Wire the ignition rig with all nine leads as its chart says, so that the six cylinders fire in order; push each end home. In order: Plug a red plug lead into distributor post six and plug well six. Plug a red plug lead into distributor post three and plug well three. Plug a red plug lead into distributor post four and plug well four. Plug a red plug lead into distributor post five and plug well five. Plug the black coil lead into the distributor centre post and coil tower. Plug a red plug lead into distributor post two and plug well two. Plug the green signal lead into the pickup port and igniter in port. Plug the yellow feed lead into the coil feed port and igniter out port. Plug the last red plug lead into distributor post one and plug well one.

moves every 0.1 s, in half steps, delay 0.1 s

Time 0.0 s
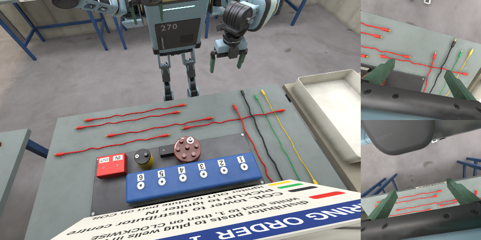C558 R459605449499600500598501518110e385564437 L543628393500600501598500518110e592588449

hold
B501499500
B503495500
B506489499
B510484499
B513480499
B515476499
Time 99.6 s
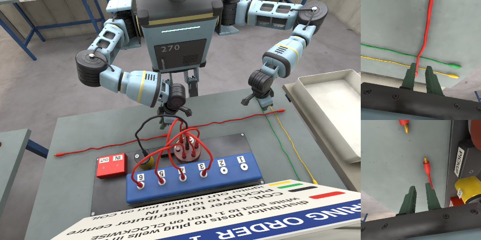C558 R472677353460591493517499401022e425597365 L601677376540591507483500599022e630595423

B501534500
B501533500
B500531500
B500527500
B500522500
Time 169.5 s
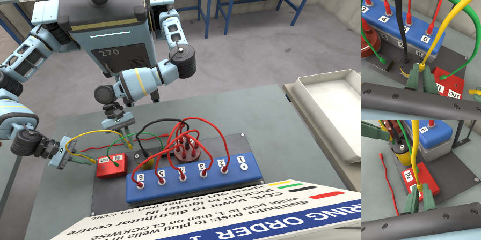C558 R406668304572569493490500401011e318620367 L446657314529571436409500459011e498608381

R512528497 L506526489
R502518499 L500516496
R500506500 L500506500
hold
hold
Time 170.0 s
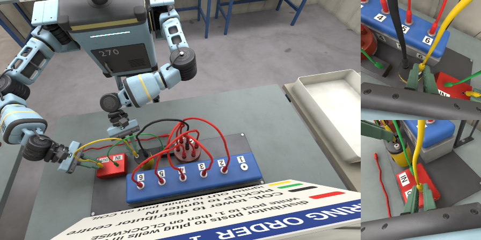C558 R408673304572569492490500401011e320622367 L447662311529571436409500459011e498610381

R500500500
hold
hold
hold
hold
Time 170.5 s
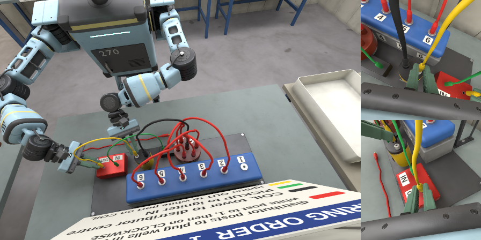C558 R408673304572569492490500401011e320622367 L447662311529571436409500459011e498610381

R500506500 L499504498
R502510499 L499510498
R502516499 L500516500
R500518500 L500518500
R500520500501500502500 L500522500503500501500
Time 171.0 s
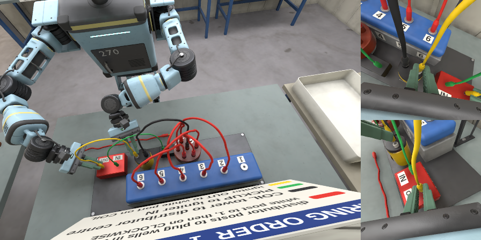C558 R409675303572569492490500401011e321623367 L447664311529571436409500459011e498611381

R500526500 L499526498
R500532500501500506500 L499530498505500502500
R500538500 L499534498
R500538500 L499530498
hold
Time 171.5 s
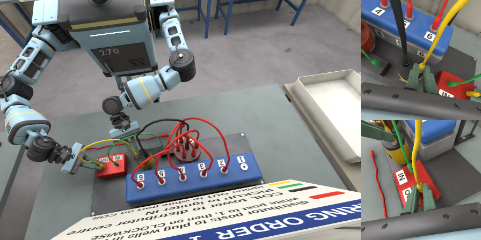C558 R409677303572569491489499401011e322624367 L447666311529570435409500458011e497613381

hold
R500516500503498503500 L499516498505502502500
R500504500503498501500 L499504498503502501500
R500500500 L497500499502502499500
R500498500501500502500 L499498498
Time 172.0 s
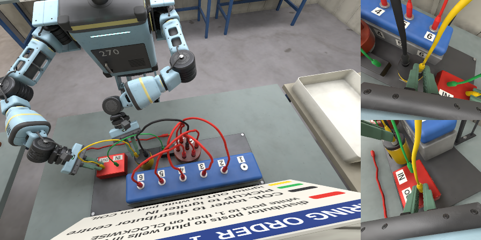C558 R409677303573568492490500401011e321625367 L447666311529571435409500459011e498613381

hold
hold
hold
R500498500500500500510 L498498501498500501510
R500498500500500500508 L498498501498500501508
hold
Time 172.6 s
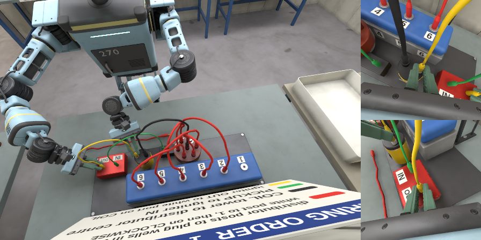C558 R409677303572569492490500401019e321624367 L447666311529571435409500459020e498612381

hold
R495502502 L499502503
R472494506 L492494521504502498500e502488499
R449486508500500500504 L486486541505506498504e506480499
R440484512 L488486542508512494500
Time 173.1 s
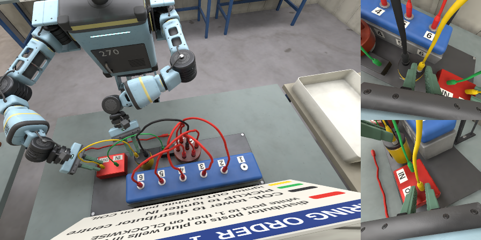C558 R405676304572569492490500401020e316623369 L446664314528571436408501460019e499610381

R445492514499500503500 L498496534514518492500
R449498514501498506500e464484516 L505502526520524491500
R454500514501498506500e467482515 L510506522522526490500
R456502515501498506500 L513506518521528488500
R459502516500498509500 L510508517521528488500
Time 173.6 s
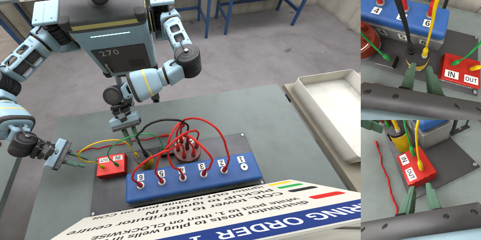C558 R390674308570572493490499400023e306620374 L446664323522579442403513481023e504607383

R461502515500498511500 L512508517522526490500
R464504512501498513500 L514510516522526490500
R466504513499498513500 L513510514521528488500
R466504513500498515500 L513510514521528488500
R465504514501496517500 L514510516522526490500
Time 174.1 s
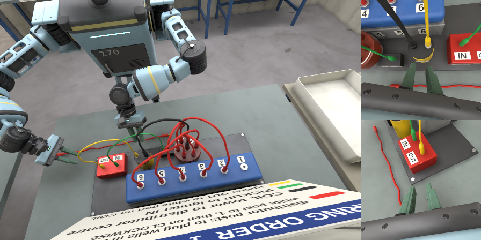C558 R380674312561579494492498400023e301616377 L449666327517587454404525511023e509604384

R466504511499496518500 L515512515522526490500
R468504512499496518500 L517512514521528488500
R466504513500496520500 L516510517521528488500
R466504513498496521500 L516510517521526488500
R468506512499496522500 L517510514521526488500
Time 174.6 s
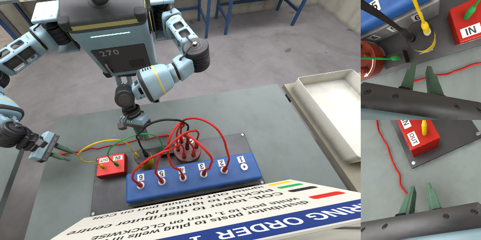C558 R370675315547588495497497400023e298612378 L454669332516593468413529540023e511603385

R470506511500496524500 L517510514521528488500
R470504511500496524500 L518510516521528488500
R470504511499496527500 L521510517521526488500
R467504510499496527500 L521510517522526490500
R469506509499494527500 L521510517522526490500
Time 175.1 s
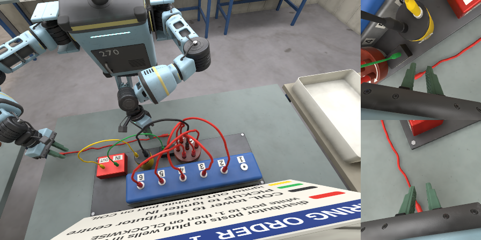C558 R362676319525597496502495400023e298608378 L459671336520596482430527567023e511603385

R469506509500494529500e509482491 L521512517521528488500e496494500
R470504511501494530500 L520510515521528488500
R469502509499494531500 L521508517521526488500
R469506509500494533500 L522512519521526488500
R471502509500494535500 L522510519519528489500
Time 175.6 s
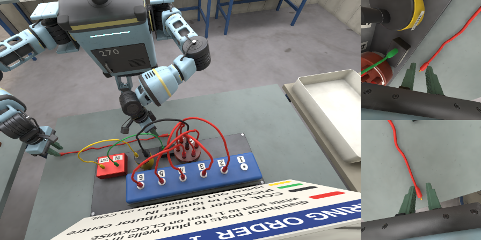C558 R353677321497600496509496400023e301604376 L465674341528596495453518587023e510602385

R473502508500494535500 L522508519522528490500
R471502509499494536500 L523508518522526490500
R471502509499494536500 L523508518521526488500
R473500508499494531500 L521508517519526489500
R484500503500496520500 L513504509512516492500
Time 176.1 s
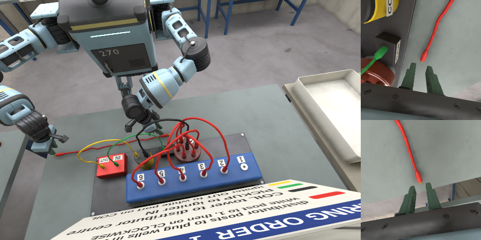C558 R345678324465594494516499401023e306603372 L471677346538592506479503598023e510603385

hold
L500500500
hold
R501502502499500503500 L500502500
R501514502497500512500 L500514500503500488500
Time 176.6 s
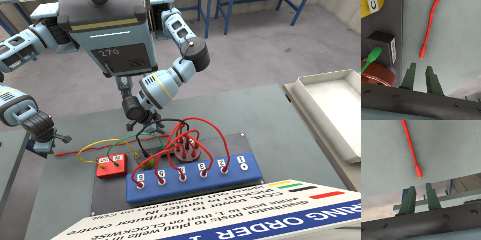C558 R344678324459591493517500401023e307603371 L472677346540591507483500599023e509603385

R500526500494498525500 L502528499504500474500
R497534499492498532500e549510473 L502534499505500467500
R498534501495500533500 L502532499505500467500
R499530503494500531500 L500530500504500470500
R501528502494498527500 L500528500504500474500
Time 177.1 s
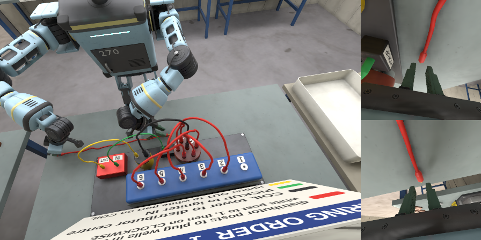C558 R344686324436576488518500402023e320607365 L473685346563577511483500599023e494609380

R501524502497498517500 L500524500503500483500
R500522500499500507500 L500520500501500493500
R500520500 L500518500499500498500
R500518500 L500518500
L500512500
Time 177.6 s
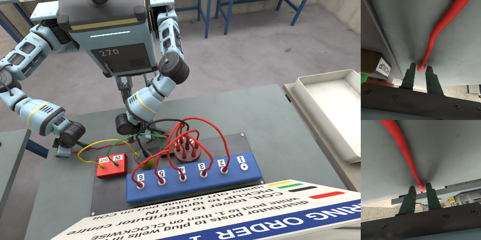C558 R344692324431571487518500402023e325611363 L473691346569571512483500598023e488614379

hold
hold
R500504500500500500477 L500504500500500500477
hold
hold
hold
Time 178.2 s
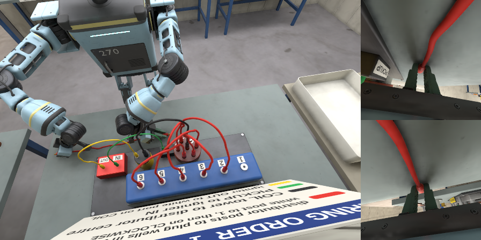C558 R344692325430571487518500402014e325611363 L473691347570570512483500598014e488614379

hold
hold
R507472497501500487500 L498474495495500513500
R513442501504502474500 L493444494494500527500
R519430503504504470500 L492432497494498531500
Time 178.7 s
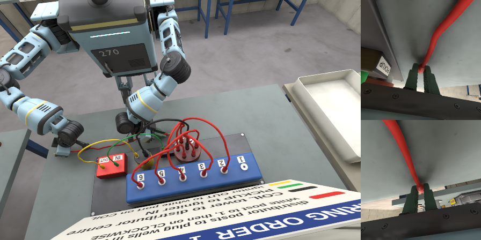C558 R345686324437577488517499402014e320607365 L472685346563577511483501598014e494609380

R521444508506508469500 L495444502494496531500
R522454505505510467500 L500454500492496532500
R523460503502512466500 L503460497493496534500
R524462505502514466500 L504462498493494534500
R525460506504514465500 L503462501493494534500
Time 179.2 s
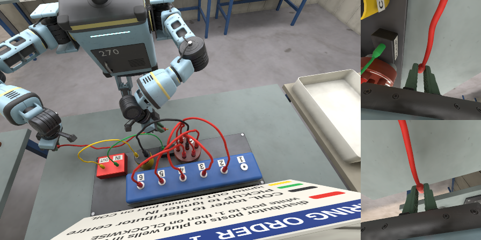C558 R351673326463593496507498400014e310601370 L472672346536593507478501598014e512601386

R527462506502514466500 L504464500492496532500
R533466505500516467500 L508466499492496532500
R544472505499518470500 L513470499493494529500
R552474508498520470500 L520476500493492527500e556492541
R561478508494522472500e495496504 L524480500491490528500e557498544
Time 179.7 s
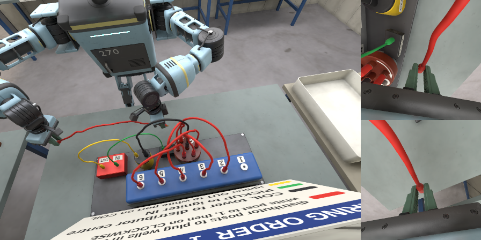C558 R362664327492600499490498401014e304600374 L474663346507600501473501596014e527598395

R565480508494522472500e498496501 L526480499490490526500
R567480507494524472500 L529482500492492526500
R567482507494524472500 L529482500492492526500
R566480505492524473500 L528480498492490526500
R566480505492524473500 L526482499492490526500
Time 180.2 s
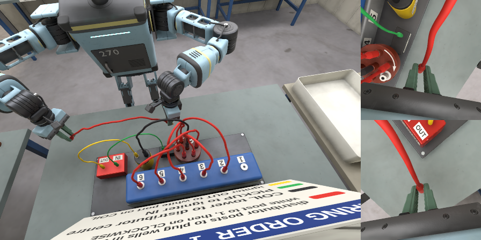C558 R380658329517598491467497406014e304600374 L482658345483598492464501593014e541601408

R564480506494522472500 L528482498490492526500
R560482506495522474500 L528482498491492524500
R537488503495514485500 L515488500496494515500
R513496501 L504496500498498505500
hold
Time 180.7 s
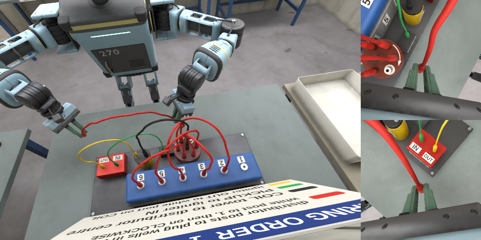C558 R392654330532593482453500412014e305602373 L487654345467593484458500591014e548603417

R498502501
hold
hold
B500502500
B501506500
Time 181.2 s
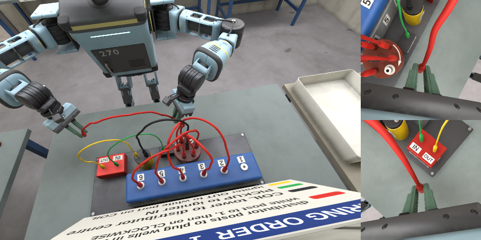C558 R392655330532593483453500412014e305602373 L487654345467593484458501591014e548603417

B502512500
B503517500
B504522499
B504526499
B504530500
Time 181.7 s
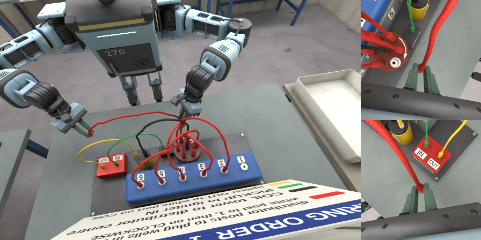C558 R402655330532593483453500412014e315602373 L497654345467593484458501591014e558603417

B505533500
B506534499
B506535499
B506536500
B505535500
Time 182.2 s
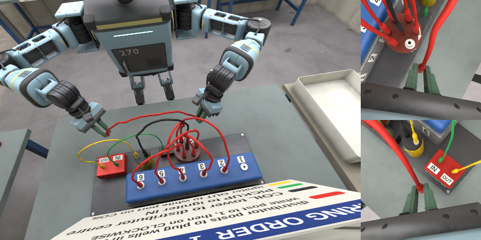C558 R421655330532593483453500412014e334602373 L516654345467593485458501591014e577603417

B505534499
B505531499
B505528500
B504524500
B503520500
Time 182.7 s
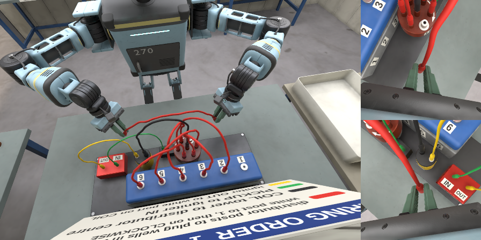C558 R438655330532593483453500412014e351602373 L533654345467593485458500591014e594603417

B502515500
B502510500
B501505499
hold
hold
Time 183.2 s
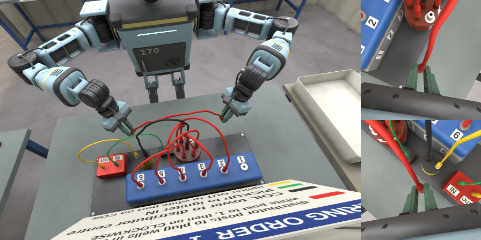C558 R443655330532593482452500412014e355602373 L538654344467593485459500591014e599603416

hold
hold
hold
R542498505495512494500 L519498478495494509500
R584496511489524490500 L537496459490488518500
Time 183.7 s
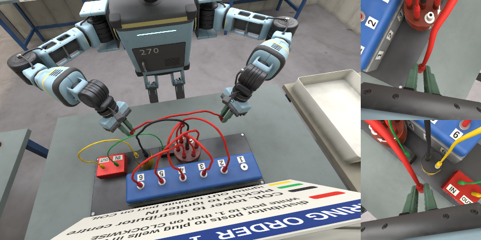C558 R446654330533592480449499414014e357602372 L539654343465592483457501590014e599604417

R602496513486528489500 L546496451487486521500
R601496514488528488500 L544494447487486519500
R595494516487528486500 L537492446488488518500
R591494518485528487500e583500469 L534490443490488516500
R590494521485528487500e586500472 L529490439491488515500
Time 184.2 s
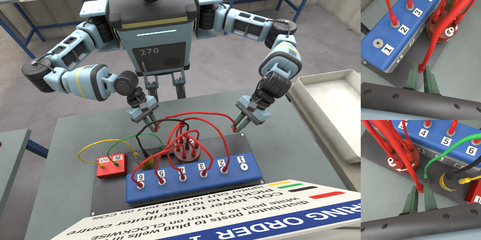C558 R473653334535585459428496430014e377603363 L550652328453582468446501584014e600608418

R589494522487528486500 L529488437491490515500
R587494522487530486500 L527486438491490513500
R587492522487530486500 L525482438490490511500
R589494522488528488500 L527486442492492512500
R584494517486526489500e607506504 L529486447494492511500
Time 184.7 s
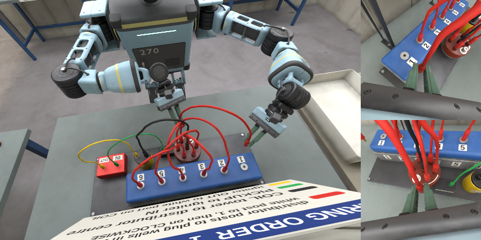C558 R497651340531574440412499453014e405606358 L557648311446573458439500579014e594611410

R552496509492516493500 L519492469
R515498504 L507498490498498501500
R496502502500500500500
hold
L500498500
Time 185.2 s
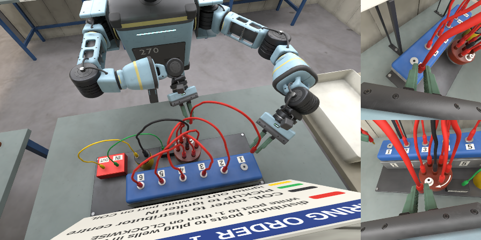C558 R504651342529571435409500459014e413606359 L560647307445571456437500578014e592611408

R502500499500500500500
hold
R501500497 L500498500
hold
hold
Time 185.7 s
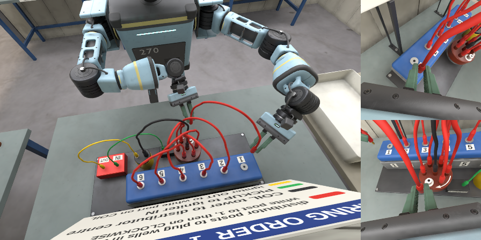C558 R504651341529571435409500459014e413606359 L560647307445571456437500578014e592611408

hold
R493508479 L495510478
R488516455499500498500 L487518457
R492524444 L477526453500500500500
R501526449 L474528461
R506528469 L481532478
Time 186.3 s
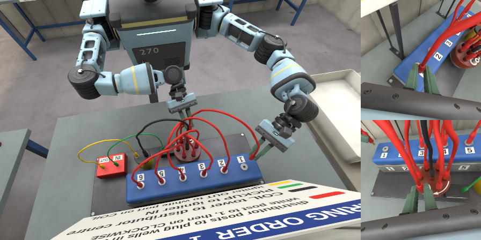C558 R503655332529571435409500459014e410609359 L556651299445571456437500578014e583613399

R505528487 L491528491
R503516497 L498516496
hold
hold
hold
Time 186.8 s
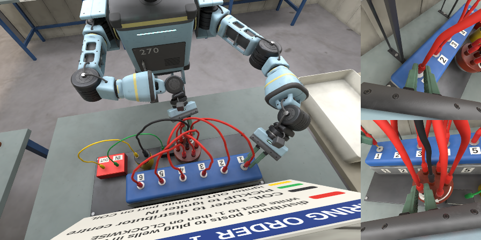C558 R503659329529570435409500459014e411612359 L555656297445571455437500578014e581615398

hold
hold
R498500501
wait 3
R500506500 L500506500
R501512497 L498512501
R501516497 L498516501
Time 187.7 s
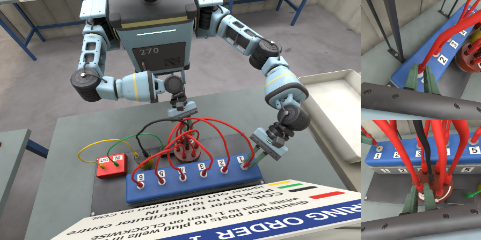C558 R503660329529570435409500459014e411612359 L555657297445571456437500578014e581616398

R502518499e502502499 L500516500
R500526500503500501500 L500522500501500497500
R501538497 L499532498
R501552497508500503500 L498538496504500498500
R501562497511500504500 L498540496505502498500
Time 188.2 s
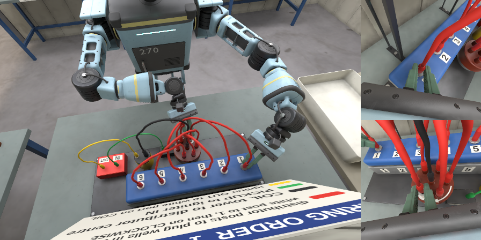C558 R503661329530568433409500459014e411613359 L555661297446571455437501577014e581618397

R501562497 L498536496
R502530495
hold
hold
L498536496506500495500
R502522495506500504500 L499526498505500496500
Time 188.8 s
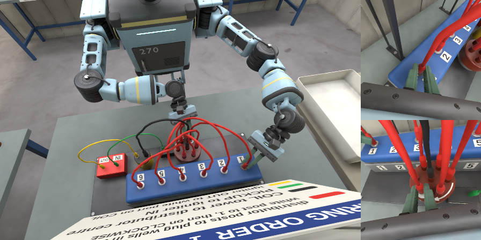C558 R503666329529570434409500460014e411615359 L555661297445570455437501578014e580618397

R500508496503500503500 L499510498504502498500
R500502496503498501500 L499502498503502501500
R500498496 L499498498
R500498496500500500500
hold
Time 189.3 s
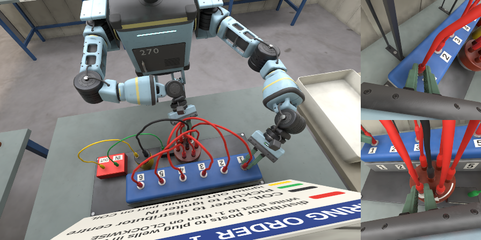C558 R503666329529570435409500459014e411615359 L555661297445571456437500578014e581618398

hold
R500500500500500500500
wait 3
R500500500500500500510 L499498498498500501510
R500500500500500500508 L499498498498500501508
hold
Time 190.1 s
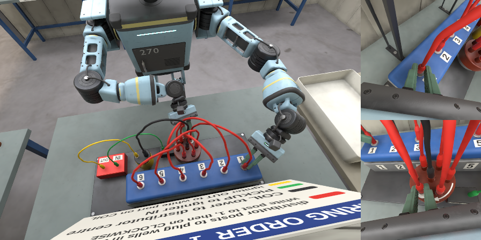C558 R503665329529570435409500459023e411614359 L554660296445571456438500578022e581617397

hold
L503504503
R490494518 L518494520
R478482538500500500518 L535484544500500500518
R473476547 L542480564
